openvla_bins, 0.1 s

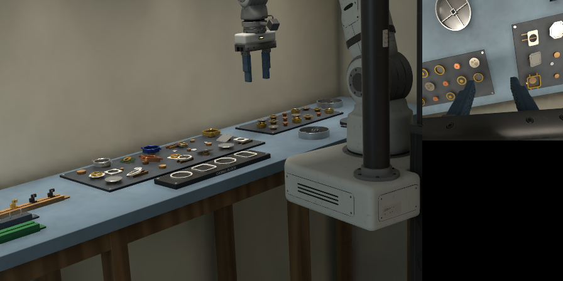R 128 -179 1947, 7 97 23, -80 19 -57, 54. Camera 454, -6 -97 -23

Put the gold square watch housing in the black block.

113 142 130 128 125 128 115
